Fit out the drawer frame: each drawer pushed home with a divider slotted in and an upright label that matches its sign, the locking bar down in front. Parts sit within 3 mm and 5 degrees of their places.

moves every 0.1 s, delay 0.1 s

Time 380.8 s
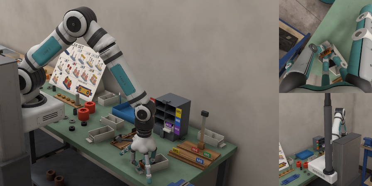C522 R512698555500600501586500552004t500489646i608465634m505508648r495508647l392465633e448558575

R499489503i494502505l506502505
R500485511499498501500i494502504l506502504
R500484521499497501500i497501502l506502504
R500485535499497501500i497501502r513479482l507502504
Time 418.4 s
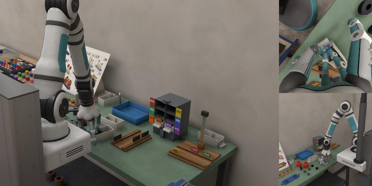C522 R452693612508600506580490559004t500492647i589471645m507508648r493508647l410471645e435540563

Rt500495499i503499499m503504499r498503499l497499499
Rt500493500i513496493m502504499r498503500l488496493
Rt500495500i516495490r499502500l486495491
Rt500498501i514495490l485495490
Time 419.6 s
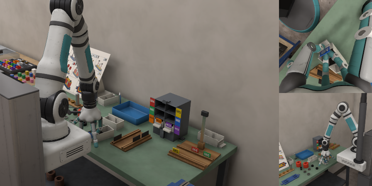C522 R452697612501600500580499560010t500485647i613464629m505511646r494510646l390465632e439543568

R500503498500500501500m505501501r497502501
Rm506501501r496502501
Rm507501501r495502501
Rm508501501r494503502
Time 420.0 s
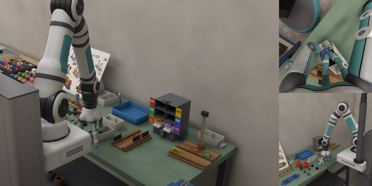C522 R452697612501600501580499560010t500485647i613464629m505511645r494510645l388463630e439543569

Rt500504500m503498501r497499502l499500499
Rt500505500m502497501r499497501
Rt500502500m501497501
Rt500500499m499495500r501495500
Rm498494500r502495500
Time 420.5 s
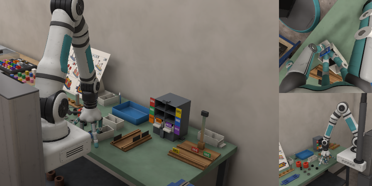C522 R452697612501600501580499560009t500486648i613464629m506511647r494510647l389464631e439543569

Rm497493501r504494502
Rt500506497m494492499r504494498
Rt500516491i497501503m491488489r509488488l501500500
Rt500524484i494502505m486482481r515481480l503501503
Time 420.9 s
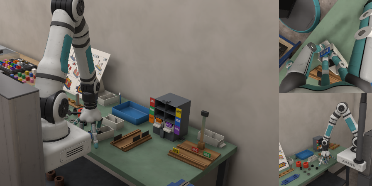C522 R452698612500600500580500560006t500486647i613464629m506507650r494507650l389464631e439543569

Rt500526481m485480478r516480479l506502505
R500496499500500500500t500524483i494502505m486479481r515479481l505502504
R501491499i494502505m487480482r514480482l505502504
R506484498500499500500i494502505m487480483l505502504
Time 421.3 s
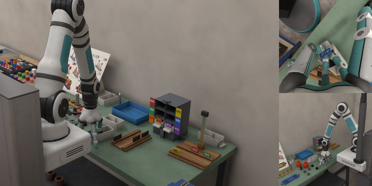C522 R452697612500600500580500560004t500489645i607466635m505508648r495508648l396466636e439543569

R515478496501497499500i494502504l505502503
R526475494502496498500i495501503l502501502
R537476491501495498500l501500501
R545481489501494498500i495501503l503501502
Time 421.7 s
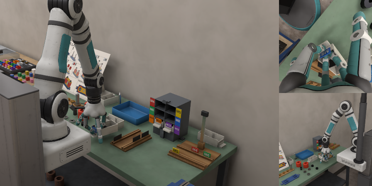C522 R459689611502600502577498563004t500489645i599468640m505508648r495508648l401468641e439539560

R548486487502495498500l501500501
R548490486501496498500
R548492485501496497500
R549493485501496497500
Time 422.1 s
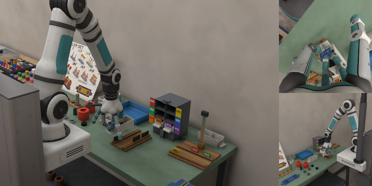C522 R479682607503600504572495569004t500489645i595469643m505508648r495508648l403469642e443538554

R549493485501496498500
R549493485501496498500
R549493485501496498500
R546493485501496498500
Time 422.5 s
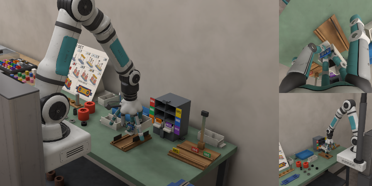C522 R504679601506600507567491574004t500489645i594469643m505508648r495508648l403468642e452540552

R541493487502495498500
R532494489502495498500
R520496493501497498500
R510497496
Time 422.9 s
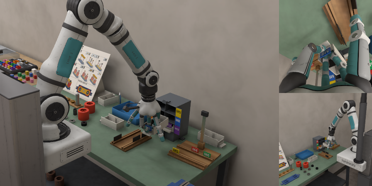C522 R521677596507599509561488578004t500489645i594469643m505508648r495508648l403468642e458541550

R504498498500499499500
hold
R500499499
hold
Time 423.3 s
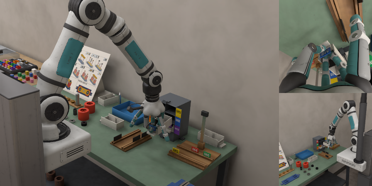C522 R522676596508599510560488579004t500489645i594469643m505508648r495508648l403468642e458541550

Rt500524483i499501500m488480483r514480483l498499498
hold
Ri498501501
Ri497501501
hold
Ri497501501
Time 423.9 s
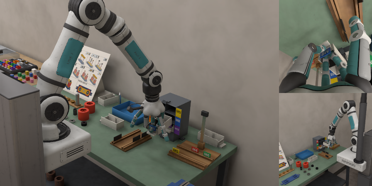C522 R522676596508599509560488579004t500489645i590471645m505508648r495508648l405469643e458541550

R501499500
R502500502501500499500
R503501503
R503500503
R504499504
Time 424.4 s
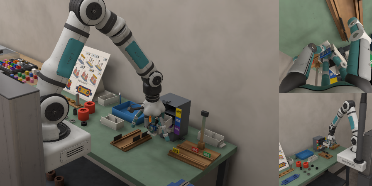C522 R523677597508599510560487579004t500489645i589471645m505508648r495508648l405469643e459542551

R505499504
R505500502
R505502499
R504501500500502501500
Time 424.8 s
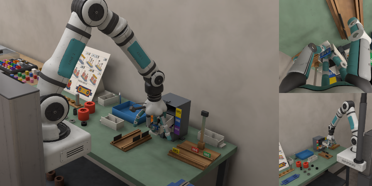C522 R525677599509599510560487579004t500489645i589471645m505508648r495508648l405469643e460543552

R504497505498504502500
R503496507497504502500
hold
R500499500
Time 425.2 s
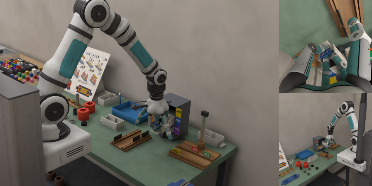C522 R527677601507599507563490577004t500489645i589471645m506508648r495508648l405469643e462544554

hold
hold
hold
R501497504498502502500
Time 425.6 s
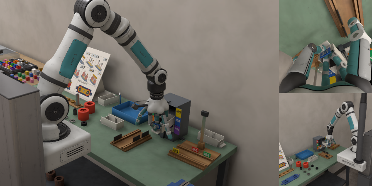C522 R527676601507599507564490577004t500489645i589471645m506508648r495508648l405469643e462544554

R503494509497504503500
R506494514497505504500
R508494514497504503500
R507496511
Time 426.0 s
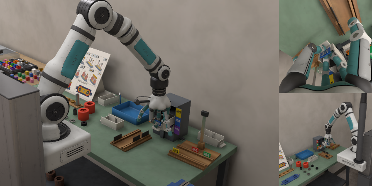C522 R529675606503600502568496573004t500489645i589471645m506508648r495508648l405469643e464546557

R505497506
R504498503
R503498503t500524482m489480484r512479483
R502499501m488479483
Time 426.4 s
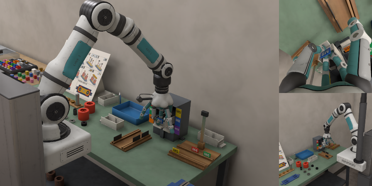C522 R531674609502600501569497573004t500489645i589471645m506508648r495508648l405469643e466548559

Rm489480484
hold
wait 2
Rt500519487m491484489r509484488l496499498
Rt500507497m497494497r503494497l499500499
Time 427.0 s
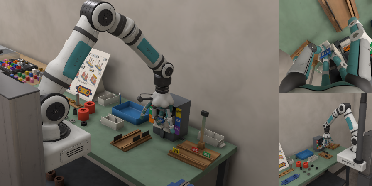C522 R532674609502600502569497573004t500489645i589471645m506508648r495508648l405469643e466548560

Rt500499500m501500500r500501500l501500500
hold
Rt500499499m500500499r500500499l503501502
R499499499500500501500m501500499r499500499l501500501
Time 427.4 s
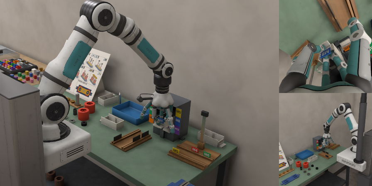C522 R532674609503600502569497573008t500488646i589471645m506510649r495510649l406469643e466548560

Rt500497500i504499498m502502499r498501499l499500500
R500500499m503501499r497501499l497499498
Rt500499501i504499498m504501499r496501499l496499498
Rt500501500m505500499r494500499
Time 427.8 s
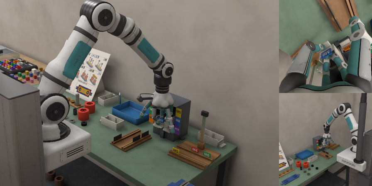C522 R532674609502600502569497573012t500485645i592470643m506513648r495513648l405469643e466548559

Rt500502500m506499499r493499499
R500497499t500502500m507498499r492498499
R499495499t500502500m509498500
R499491499m510498500r490498500
